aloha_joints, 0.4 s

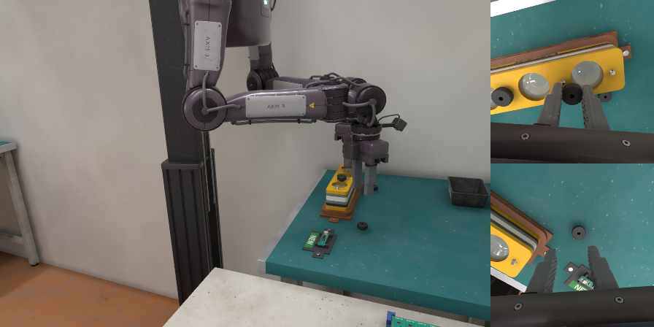R joints -12 4 -19 105 10 -92 -22, 372 -137 108, 0 0 -100, 51 -86 0, 36. L joints -1 5 -43 96 67 -93 126, 357 75 103, 0 0 -100, 50 86 0, 22. Torso joints 902. Base. Camera 278 -992 446, -21 93 -31, 98 20 -5
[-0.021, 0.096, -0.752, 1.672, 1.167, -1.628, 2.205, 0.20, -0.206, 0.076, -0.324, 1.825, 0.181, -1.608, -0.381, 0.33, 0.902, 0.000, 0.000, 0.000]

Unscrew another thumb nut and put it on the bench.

[-0.033, 0.049, -0.443, 1.657, 0.724, -1.612, 1.570, 0.13, -0.137, 0.120, -0.569, 1.789, 0.692, -1.617, 0.238, 0.33, 0.902, 0.000, 0.000, 0.000]
